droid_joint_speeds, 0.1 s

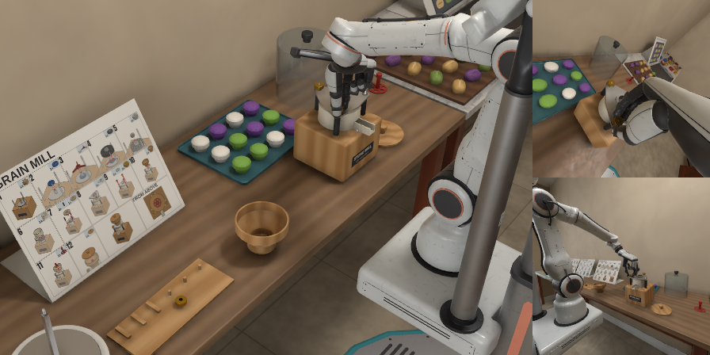R joints 1 -16 128 -57 66 62, 469 -114 217, -1 1 -100, 46 -89 -1, 17, tips 21 47 177, 34 85 179, 9 86 178, -14 57 93, -30 56 84. Torso joints 456. Base. Camera -418 1211 1275, 50 -59 -63, -76 -65 1

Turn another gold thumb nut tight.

[-0.19, 0.78, -0.71, -0.42, 1.59, 1.11, 1.00, -0.001, 0.036, -0.005, 0.000, -0.016, -0.002, -0.002, -0.013, 0.001, 0.000, 0.000, 0.000, 0.000, 0.000, 0.000, 0.000, 0.000, 0.000, 0.00]
